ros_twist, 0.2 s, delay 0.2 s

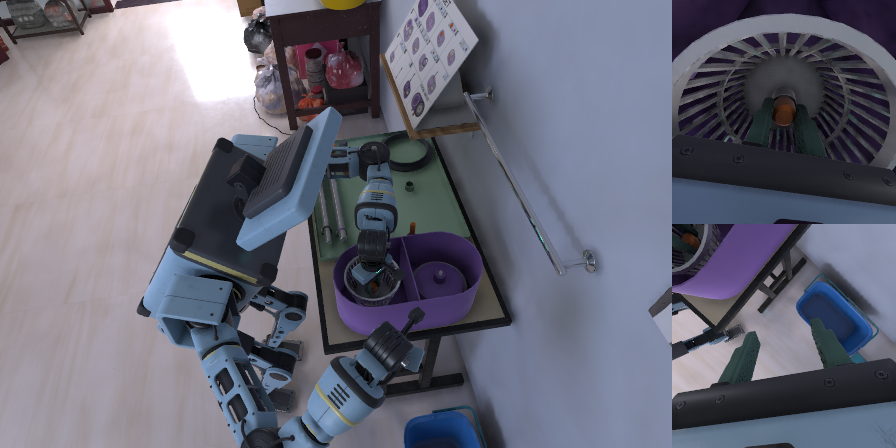R 523 -257 968, 12 35 -93, 95 -32 0, 60. L 433 1 818, -1 -1 -100, -65 -76 1, 25. Base. Camera 511 -683 1959, -15 62 -77, 99 14 -7

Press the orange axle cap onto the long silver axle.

right_twist: {linear: {x: 0.000, y: 0.000, z: 0.000}, angular: {x: 0.00, y: 0.00, z: 0.00}}
right_gripper: {position: 0.060}
left_twist: {linear: {x: 0.001, y: 0.000, z: -0.010}, angular: {x: 0.00, y: 0.00, z: 0.00}}
left_gripper: {position: 0.000}
cmd_vel: {linear: {x: 0.000, y: 0.000}, angular: {z: 0.00}}
